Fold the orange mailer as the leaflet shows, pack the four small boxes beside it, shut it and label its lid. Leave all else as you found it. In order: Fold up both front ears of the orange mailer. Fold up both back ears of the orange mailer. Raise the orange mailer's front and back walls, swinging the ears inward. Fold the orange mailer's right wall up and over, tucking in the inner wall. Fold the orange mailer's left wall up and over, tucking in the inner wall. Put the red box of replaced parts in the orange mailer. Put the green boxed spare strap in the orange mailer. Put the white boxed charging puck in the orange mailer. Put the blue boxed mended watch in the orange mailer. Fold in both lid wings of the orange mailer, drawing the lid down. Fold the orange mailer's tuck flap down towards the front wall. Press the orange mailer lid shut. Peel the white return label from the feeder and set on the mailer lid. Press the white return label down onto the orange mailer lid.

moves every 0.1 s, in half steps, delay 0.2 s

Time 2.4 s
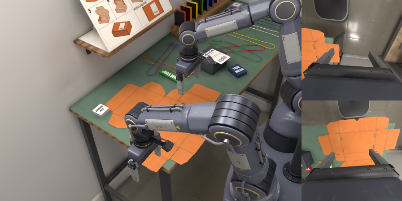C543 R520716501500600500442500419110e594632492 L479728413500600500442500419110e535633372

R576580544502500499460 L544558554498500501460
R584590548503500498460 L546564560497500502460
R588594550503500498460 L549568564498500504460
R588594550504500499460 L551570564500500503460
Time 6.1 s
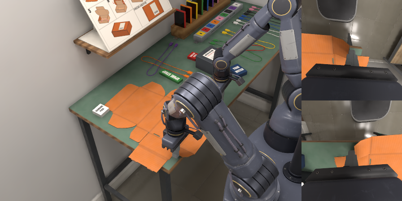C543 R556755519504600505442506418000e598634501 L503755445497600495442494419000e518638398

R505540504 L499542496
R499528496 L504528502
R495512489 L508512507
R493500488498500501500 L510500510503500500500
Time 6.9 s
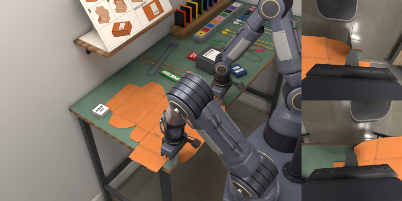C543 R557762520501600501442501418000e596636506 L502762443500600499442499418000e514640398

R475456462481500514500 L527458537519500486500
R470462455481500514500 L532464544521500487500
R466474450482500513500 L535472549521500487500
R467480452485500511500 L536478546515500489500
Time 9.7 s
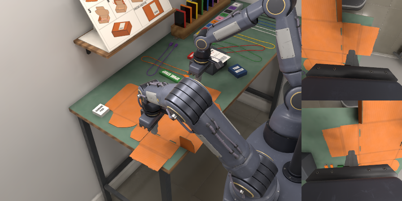C543 R530743533489599500442494419000e594638508 L481743464496599511442506419000e511642399

R453562554513502501500 L433562527495500514500
R467546536511500502500 L455544520498498511500
R485522516 L481520511
hold
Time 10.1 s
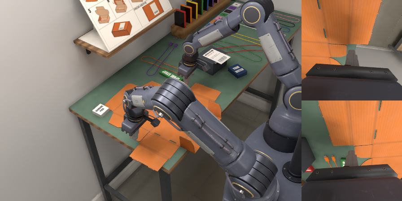C543 R518756551490599512441504419000e577649513 L460757469485599505442496418000e502652413

hold
R500498497
hold
hold
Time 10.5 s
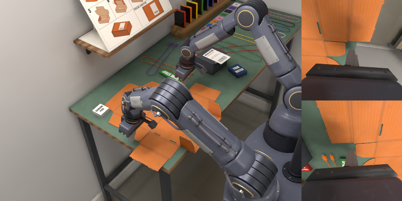C543 R517758552489598514442505419000e576650513 L459758470483598506443495418000e502653413

R500514503 L505516504
R499530506 L509530509
R498534504 L509532509
R498522497 L506520505
R496510491 L508510504
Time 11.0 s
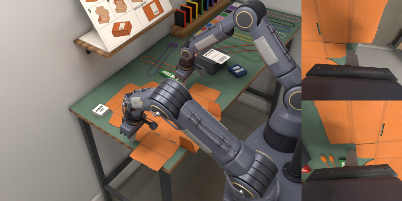C543 R517762553489598514442505419000e573652515 L460762472483598506443495418000e501655416

R496502488 L509502509
R496500488 L509502509
R496498491 L506498505
R498492494 L505492504500500500500
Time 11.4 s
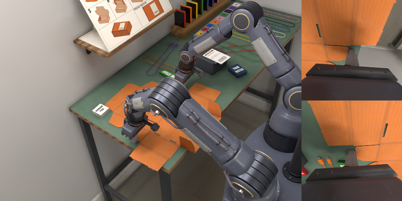C543 R516764552489598515441505419000e572653514 L461764473483598506443495418000e501655418

R497484492 L505484504
R496472491 L508472507
R493464488 L511464512
R489458481 L513458518
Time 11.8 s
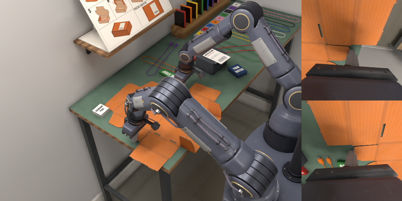C543 R516762551489598515441506419000e573651513 L461762473483598505443494418000e502654417

R489462481 L513462518
R499476496 L502476503
R512498513 L491498484
R517524520 L486524478
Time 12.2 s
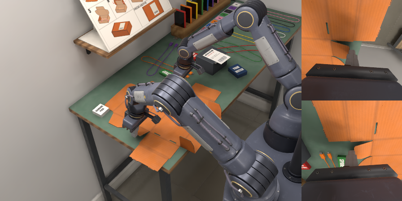C543 R514756550489598515441506419000e575649511 L462756475482598505443494418000e504652416

R512542513 L493542483
R505542504 L498542494
R500528497 L503528500
R495512489 L508512507
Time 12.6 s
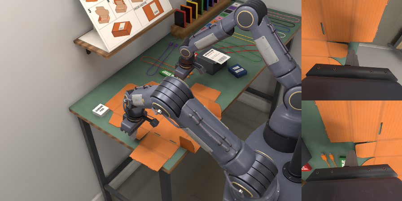C543 R516759552489598514442505419000e575651514 L460760472483598505443495418000e502653416

R492500486498498501500 L510500510502500499500
R493484488492498506500 L508484511508502494500
R493472488485496511500 L508472511516502491500
R489462481481496514500 L516462518521504487500
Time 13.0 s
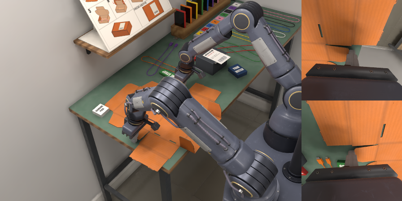C543 R515763551489598514442505419000e573652514 L461763473483598506443495418000e501655418

R483456473481496514500 L522456526519504486500e487498458
R475456462481496514500 L527456537519504486500
R469462454481494514500 L533462545519506486500
R465474449482494513500 L536472550518506487500
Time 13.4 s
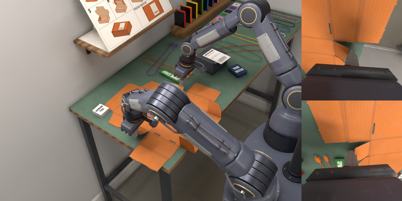C543 R513755548479598501444489418000e581650519 L463755477492598519442511419000e499654408

R469480454485496511500 L533480545515504489500
R469488454 L535490544
R470500455497500502500 L533500542
R471512457 L531512539503500500500
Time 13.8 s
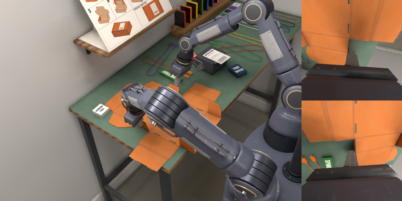C543 R507751539472596490448476418000e583650520 L469751485500596529441523423000e498654407

R475522459 L529522536
R480528465 L525530531
R483534470 L523536528
R487538479 L515536521
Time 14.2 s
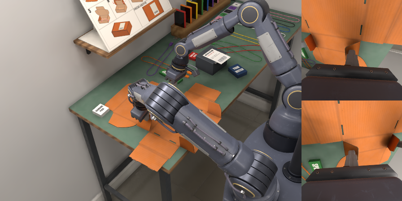C543 R501753531472595489448475418000e578651517 L475753494501595531441525424000e499656413

R491536484 L511534515
R496524491 L506524505
R499506496 L504506502500500500500
R502480499 L504482499
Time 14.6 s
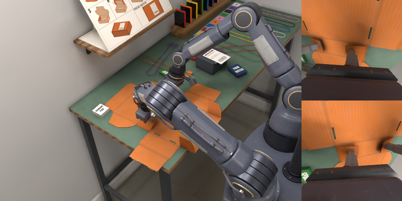C543 R497761526472595489448475418000e572655517 L479761499501595531441525424000e498660420

R502462499 L504464499
R502466499 L502466499
Re508504511
R500494500 L500496497500500500540
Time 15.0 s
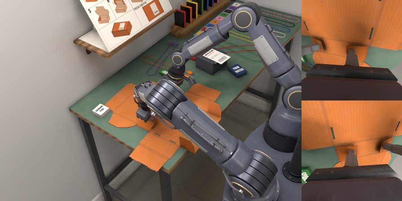C543 R497758526471595489448475418000e574653516 L479758499501595531441525424000e499658419

R503468500501500502500e519492506 L500480497498504501540
R506434495505502504500e532468486 L499456496498512504540
R524416472513504508500e551444461 L498440494498524507540
R543420444519504509500 L496440491494536509540
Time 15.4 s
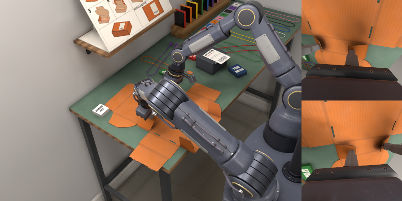C543 R497754526471595489448475418000e576652517 L479755499501595530440525424000e500657418

R562448418521504509500 L492450489491548511540
R571480404523504511500 L489460488489556515540
R576500397521506512500 L486476488489562518539
R578502396521506512500e546460410 L485490486489568518500
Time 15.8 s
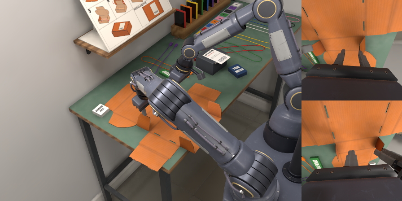C543 R505739516465594501447481417000e589639506 L478744497502597526422518440049e501655415

R577502395520506510500e542470415 L485500486489570518500
R570502399519504509500e534480424 L483504487489566518500
R558508393520506510500e517488408 L485508486489566518500
R544516387520506510500e500498384 L485512486489566518500
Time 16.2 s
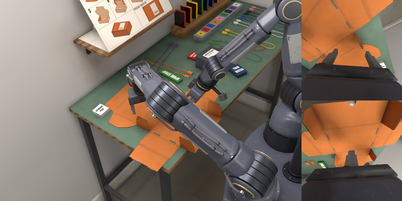C543 R521739495458589516445489417000e599630487 L474741495500598517402503482088e499656415

R528524378520506510500e486510362 L485522486490564517500
R515528375520504510500e480524354 L489534488489558515500
R501544386516504508500e470540354 L493548490492548513500
R487564403512504506500e456558361 L500556493494538512500
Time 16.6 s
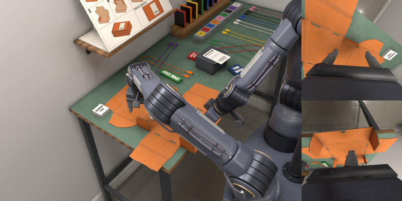C543 R530743472453583530443498418000e601629464 L471744492494599511405491529088e497659416

R477572435508502504500e442562396 L500554493496526508500
R473566470e443554435 L504546495498514504500
R479544495e462534468 L502528499
R493520500498500501500e482516486 L506514501
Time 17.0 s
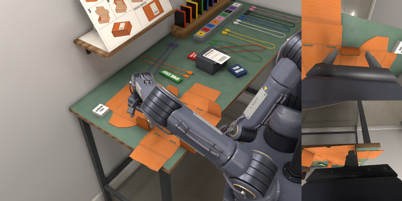C543 R528755452450577540441503419000e592640436 L470755490489599508418487555088e494663418

Re497502500
hold
hold
hold
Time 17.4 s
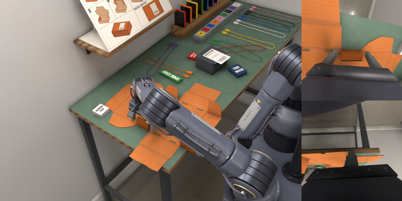C543 R525760451449576540441503420000e587644432 L470759490489599508419486557088e494664418

hold
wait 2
R493500508 L511498495498502501500
R485498513 L521496487
R483488515 L521486487499500498500
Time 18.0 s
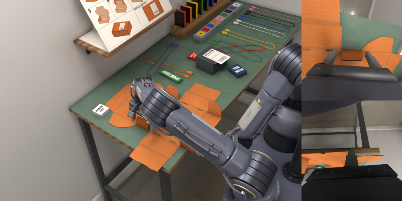C543 R525760451449577540441503419000e587644432 L470759490489599508419486557088e494664418

R488474511 L516474488496500495500
R485464513 L519464486495500494500
R480462517 L527462483494500492492
R470462524 L532464479493500490500
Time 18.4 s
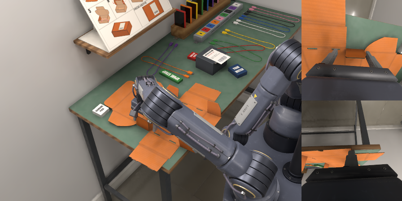C543 R522757454449577539441503419000e586643435 L473755488490599507419488557089e495662416

R463464527 L538466477491500487476
R459472532 L535476477489500488500
R461478531 L535484477489500488464
R462484530 L536496474491500487500
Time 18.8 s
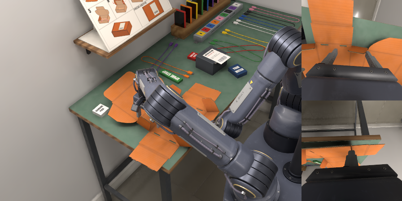C543 R516749457449577539441503419000e586638445 L478746485495600504418494557083e497657413

R466486528 L536506474491500487500
R464492526 L532510476492500489500e492506493
R466498525 L535514477492500489500
R471502521 L532518476
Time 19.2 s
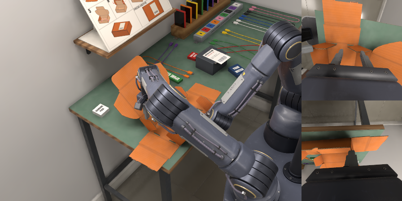C543 R509746463450577539441503419000e584637451 L484744481500600499418501558054e499655411

R475506520 L531520478498500497500
R483506515 L529520479501500502500
R491504509 L529518479504500505500
R500500503 L519520486502500503500
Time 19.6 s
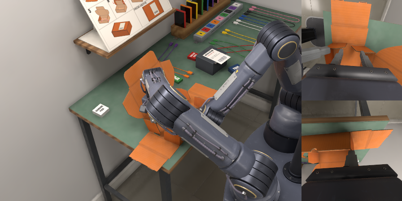C543 R503745467449577540441502419000e580638453 L489745477502600498418503558053e499654408

R504496499 L511522492
R504496499
hold
hold
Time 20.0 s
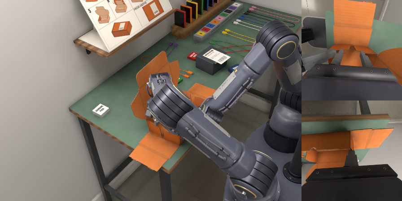C543 R503745467449577540441503419000e580638454 L492747475499600501419498558053e501651406

R534490505496500495500 L505518496499500498487
R569480514494500492500 L506522495
R601472520492502489500
R616470527491500484500
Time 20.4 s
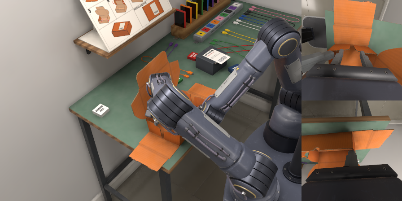C543 R509743468452579538441503419000e584635458 L492747475499600501419498558052e501651406

R619472545490500483500
R610480566488500484500
R594494588490502483500
R576504605490502483500
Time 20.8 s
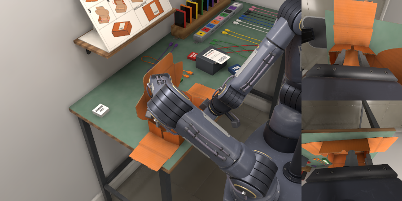C543 R529738475459585533441503419000e598629471 L493748474499600501419499558039e501652406

R566508615490502483500
R562506613490500483500
R564508615490500483500
R556512615490500483500
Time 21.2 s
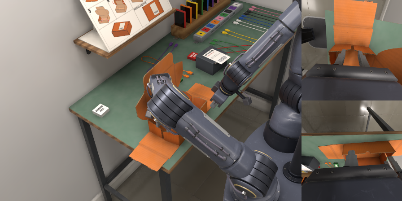C543 R545739497470592526441504419000e614628489 L493748474499600500419499558039e501652406

R538522616490500483500
R515534615491500484500
R495544615491500484500
R486550617491500484500
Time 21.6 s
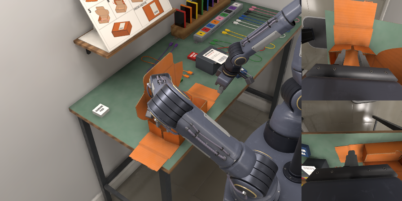C543 R554743520481596518441504419000e620630497 L493748474499600500419499558039e501652406

R480550611491500484500
R482548605491500484500
R484540586493500488500
R489528563497500492500
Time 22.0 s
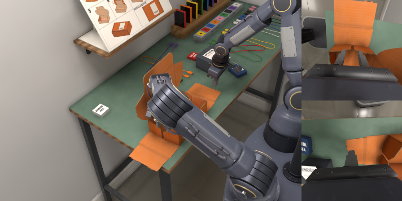C543 R551753544492599511441505419000e603635508 L493748474499600500419499558039e501652406

R494512529498498497500
R498504511
hold
hold
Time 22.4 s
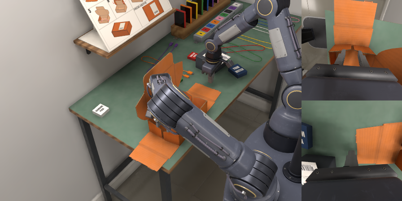C543 R549758555497600507442505418000e593643517 L493748474499600500419499558039e501651406

R499514496503502500500 L506514495
R498528494
R497530492
R498522494
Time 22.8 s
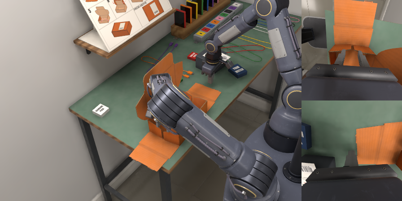C543 R549760555497600508442505419000e593643517 L493748474499600500419499558039e501651406

R496512491
R493502488
R493500488
R496496491
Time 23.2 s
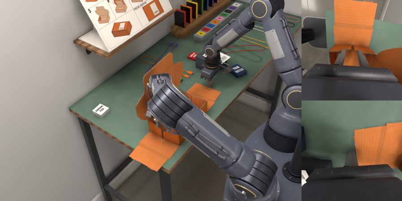C543 R548764554497600509442506419000e589645518 L493748474499600500419499558039e501651406

R498486494
R497474492
R496462491
R493456488
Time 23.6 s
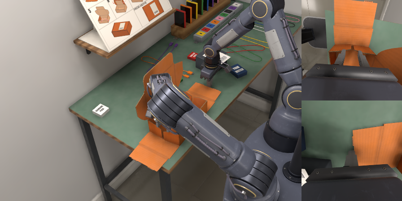C543 R548763553498600509442506419000e589645517 L493748474499600500419499558039e501651406

R489454481
R485458476
R483466473
R485474476
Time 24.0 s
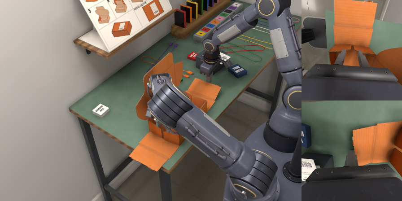C543 R546754552498600509442506419000e593641514 L493748474499600500419499558039e501651406

R500484497494498505500
R520500525489498508500
R528530534485500511500
R520554527485500511500
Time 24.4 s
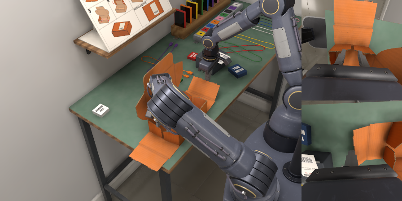C543 R545750550496600507442503419000e595639512 L493748474499600501419499558039e501651406

R508560511484498512500
R499550498484498512500
R492522486485498513500
R486494478485498513500
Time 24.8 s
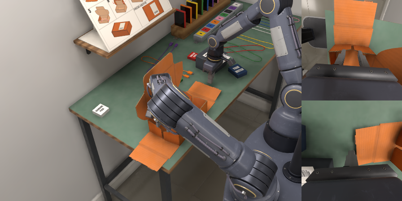C543 R549760555489599495443490418000e597645521 L493748474499600500419499558039e501651406

R480458470482498513500
R473436460478498514520
R469426451482498513500
R469428451487498509540
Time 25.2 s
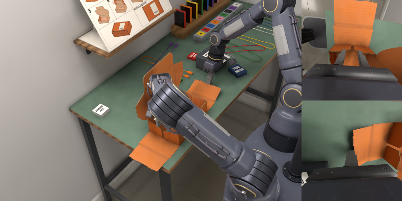C543 R546755551479596482446473421000e603646525 L493748475499600500419499558039e501651406

R469436451494498505540
R466446450497498502540
R460464442497500502540
R460478442494500502540
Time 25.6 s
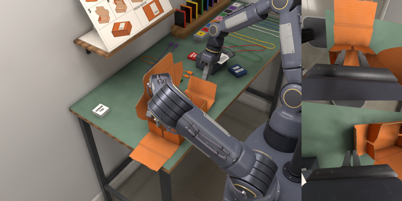C543 R540743543475594477448466422014e606642521 L493748475499600501419499558039e501651406

R475492462494500502540
R491496484497500502529
hold
hold
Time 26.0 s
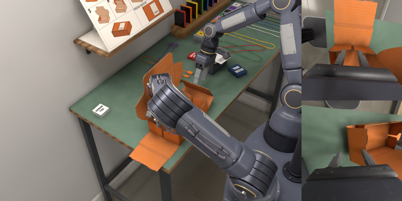C543 R533740534473593474448463423079e605640518 L493748475499600501418499558039e501651406

R500500497
R497502492
R478510466495498504500
R459520441492498506497
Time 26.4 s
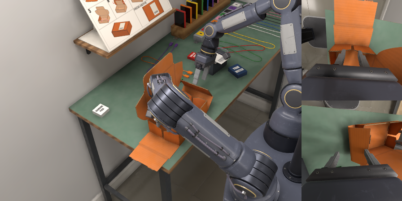C543 R533740534473592473448463423079e606640518 L493748475499600501418499558039e501651406

R453530433490498507500
R462536441492500506486
R475536459497500502500
R484532472503500498486
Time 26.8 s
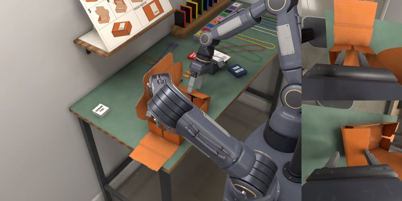C543 R525745522469589468451456425070e600643520 L493748475499600501418499558039e501651406

R492528486510500493500
R497524492516500488492
R500520497524502482500
R503522498529502479496
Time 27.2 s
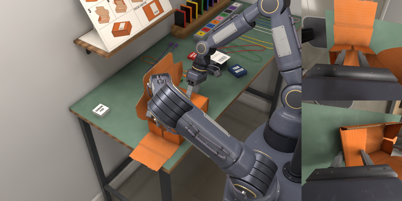C543 R523751519473592473448462423049e594643518 L493748475499600501418499558039e501651406

R504530499531502478500
R503540500529502479500
R503540500524502485500
R501532502517502490481
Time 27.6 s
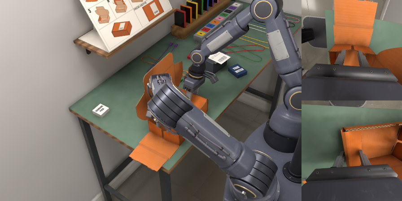C543 R523756518485598490444483419045e587642511 L493748475499600501418499558039e501651406

R505518504511500495500
R505504504506500495474
R505498504503500498500
R506496505503500498490 L505516494
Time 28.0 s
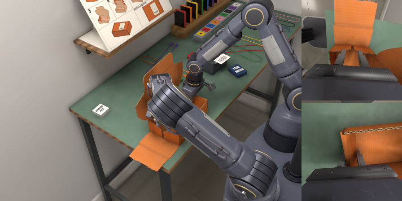C543 R524761519491600501442496418025e578643504 L493748475499600501418499558039e501651406

R504496502503500498493
R501496502503500498495
R502496503502500499487
hold
